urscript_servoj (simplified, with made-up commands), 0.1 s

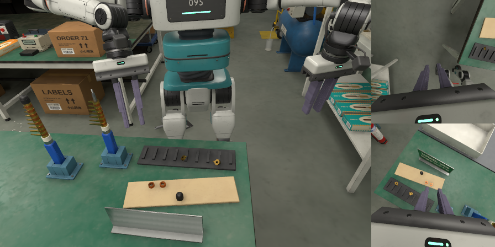R joints 114 47 -110 108 -93 66 50, 535 -187 221, 39 9 -92, 23 -97 0, 28. L joints 96 58 -93 95 -82 95 -131, 457 324 177, -10 -2 -99, 21 -98 0, 26. Torso joints 364. Base. Camera 1028 -31 590, -79 -3 -62, 1 100 -6
right: servoj([1.9827, 0.8137, -1.9276, 1.8916, -1.6298, 1.1542, 0.8655])
right: rq_move(199)
left: servoj([1.6694, 1.0102, -1.6229, 1.6511, -1.4342, 1.6662, -2.2856])
left: rq_move(203)
set_torso([0.364])
set_base([0.000, 0.000, 0.0000])

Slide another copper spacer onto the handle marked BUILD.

right: servoj([1.9716, 0.7296, -1.9737, 1.8828, -1.6986, 1.1590, 1.1181])
left: servoj([1.6707, 1.0100, -1.6222, 1.6511, -1.4330, 1.6676, -2.2851])
